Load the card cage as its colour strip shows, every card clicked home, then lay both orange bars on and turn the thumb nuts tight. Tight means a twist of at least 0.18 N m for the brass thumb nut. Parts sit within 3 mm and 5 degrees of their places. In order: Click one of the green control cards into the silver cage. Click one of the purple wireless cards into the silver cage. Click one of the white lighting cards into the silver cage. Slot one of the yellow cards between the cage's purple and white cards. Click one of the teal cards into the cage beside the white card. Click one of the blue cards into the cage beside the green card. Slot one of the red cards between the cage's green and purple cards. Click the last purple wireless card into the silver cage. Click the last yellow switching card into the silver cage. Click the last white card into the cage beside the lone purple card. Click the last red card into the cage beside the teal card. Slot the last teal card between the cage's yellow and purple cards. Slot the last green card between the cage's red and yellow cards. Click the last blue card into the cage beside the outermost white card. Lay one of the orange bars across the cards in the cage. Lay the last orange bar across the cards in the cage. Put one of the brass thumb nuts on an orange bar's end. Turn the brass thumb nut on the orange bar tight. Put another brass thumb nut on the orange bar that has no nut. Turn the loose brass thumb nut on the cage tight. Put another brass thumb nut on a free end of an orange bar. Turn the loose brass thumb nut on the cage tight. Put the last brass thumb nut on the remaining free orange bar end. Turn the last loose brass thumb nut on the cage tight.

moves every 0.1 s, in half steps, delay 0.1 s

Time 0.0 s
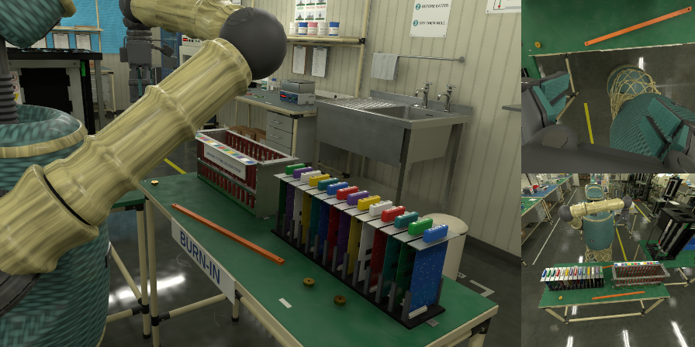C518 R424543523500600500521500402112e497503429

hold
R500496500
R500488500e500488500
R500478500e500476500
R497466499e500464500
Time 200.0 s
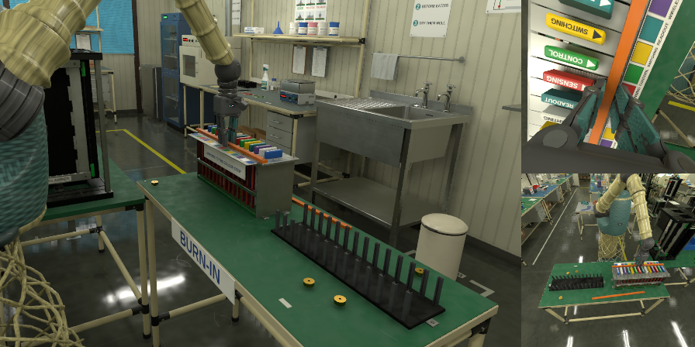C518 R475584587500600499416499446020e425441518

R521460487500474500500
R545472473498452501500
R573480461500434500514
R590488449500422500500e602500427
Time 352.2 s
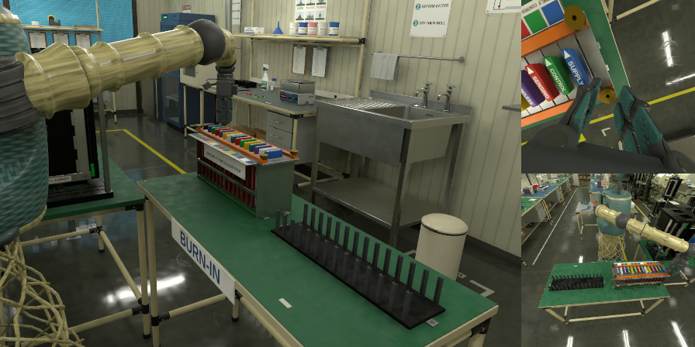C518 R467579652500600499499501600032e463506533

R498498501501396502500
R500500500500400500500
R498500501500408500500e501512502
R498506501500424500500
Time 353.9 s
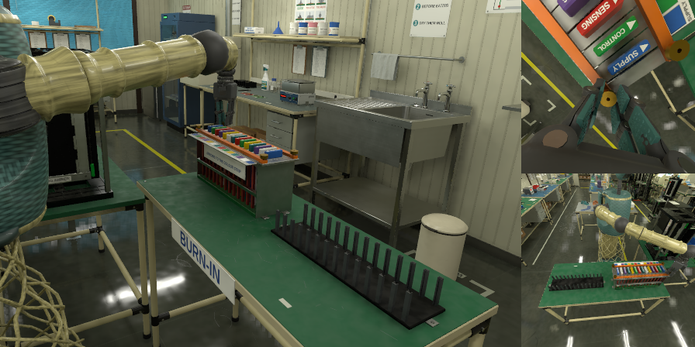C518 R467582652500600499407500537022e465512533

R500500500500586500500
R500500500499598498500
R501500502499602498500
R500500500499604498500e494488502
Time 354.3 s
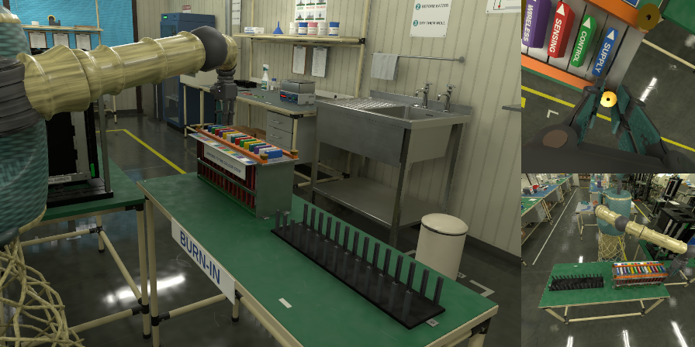C518 R467582652499600499442501582021e464509533

R500500500499602498500
R501500502500602500500
R501500502500604500500e493488503
R501500502499604498500
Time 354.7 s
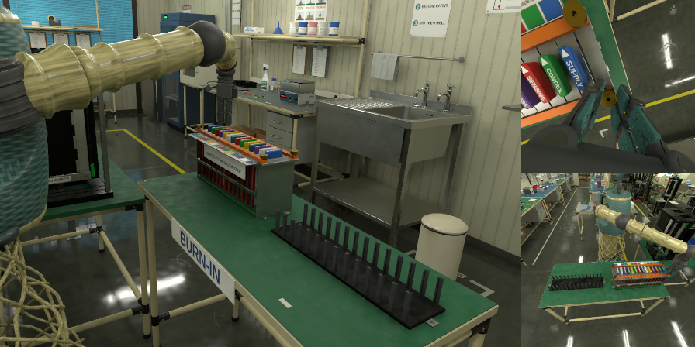C518 R467582652500600499515501599021e463506534

R501500502499604498500e491488504
R501500502500604500500
R501500502500604500500
R501500502499606498500e489488504
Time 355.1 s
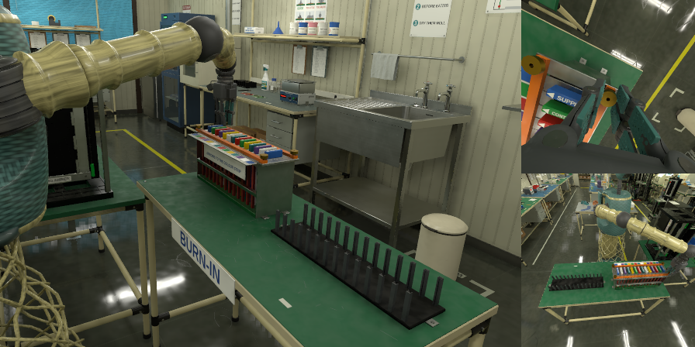C518 R467582652500600499580501560021e461503534

R501500502499608498500
R501500502500608500500
R501500502500608500500e487486505
R501500502500608500500
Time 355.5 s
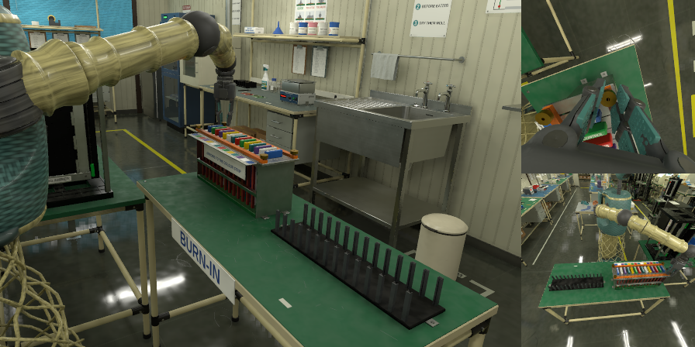C518 R467582652500600499599500485021e459499535

R501500502500608500500
R501500502500608500500e487486505
R501500502500608500500
R501500502500608500500
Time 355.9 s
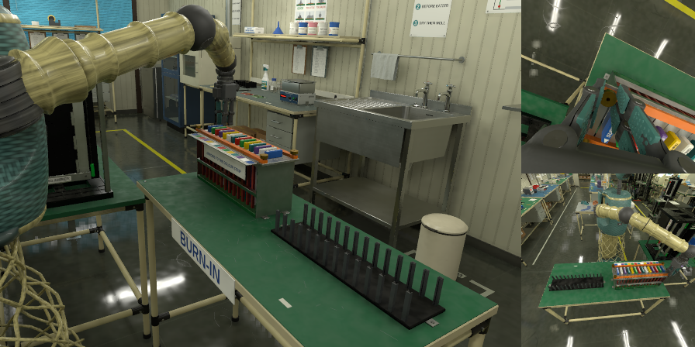C518 R467582652500600498557499418021e456496536

R501500502499608498500e481486507
R501500502499608498500
R501498502500608500500
R501498502500608500500e481486507
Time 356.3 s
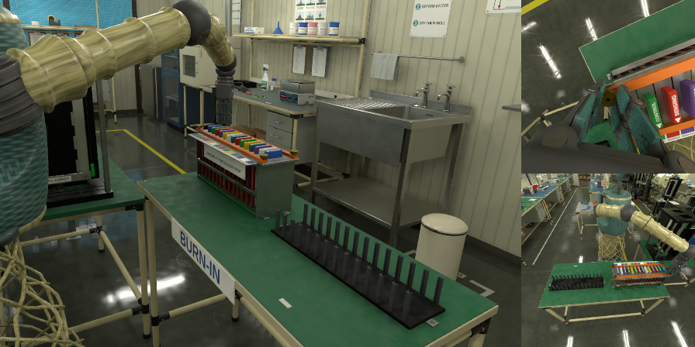C518 R467582652500600498480498402021e452493537

R501498502499608498500
R501498502499600498500
R501498502500590500500e482488509
R501498502500572500500
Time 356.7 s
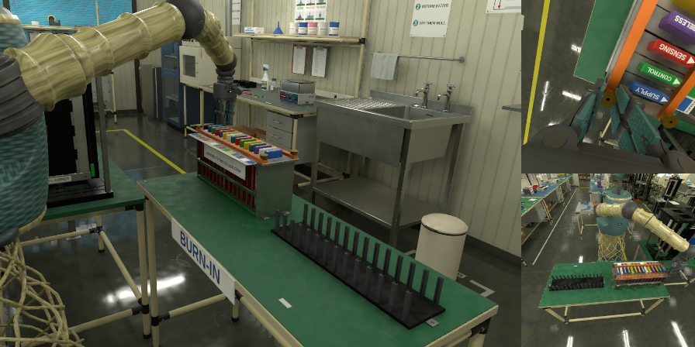C518 R468582652499600499417499444021e448489539

R501498502500550500500
R501498502500528500500
hold
hold
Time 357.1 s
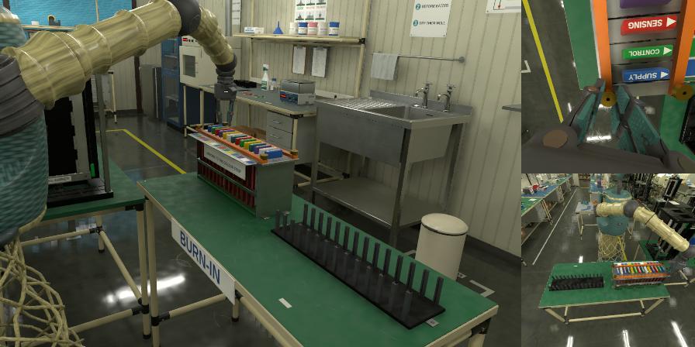C518 R468582652499600499402499481021e446488540

R501498502500500500511
hold
hold
hold
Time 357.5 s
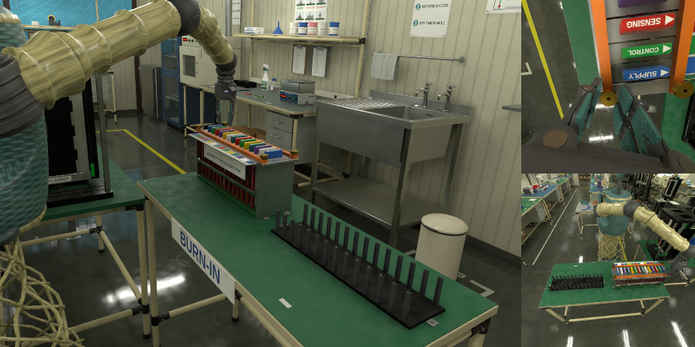C518 R468582652499600499402499482033e445487540

hold
R497492499
R497482499500498500500
R500482500500480500500
